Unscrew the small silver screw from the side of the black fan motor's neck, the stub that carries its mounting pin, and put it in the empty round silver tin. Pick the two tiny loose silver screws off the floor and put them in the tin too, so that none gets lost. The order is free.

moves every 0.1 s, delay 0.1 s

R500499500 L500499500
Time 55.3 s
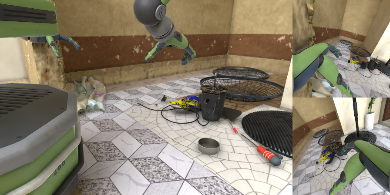C519 R522523425481567572598506520118t515472641i523610644m506610644e531397369 L407523501575564484461524411118t515527641i523390644m506390644e316411483

R499502500 L500502499
R499509500e501510500 L499509499e500510500
R499518499e501520500 L499519499e500520501
R500526499e501528500 L499527500e500528501
R500529499e501530500 L500530500e500531501
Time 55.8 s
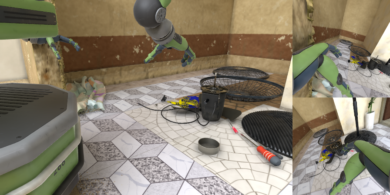C519 R522526425481567572598506520118t515472641i523610644m506610644e531399370 L407526501575564484461524411118t515527641i523390644m506390644e316413483

R500526500e499528500 L500527500e500528500
R500519500e498520500 L500519500e499521499
Le499512499
hold
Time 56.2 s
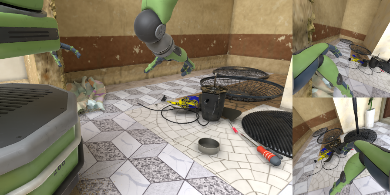C519 R522534425481567572598506520118t515472641i523610644m506610644e531408369 L408534501575564484461524411118t515527641i523390644m506390644e316422483

hold
hold
R504502502499502500500t500503501i500497500m500497500
R510505506499505500500t500508502i500491500m500491500
R520511513497510499500t500510502i500488500m500488500
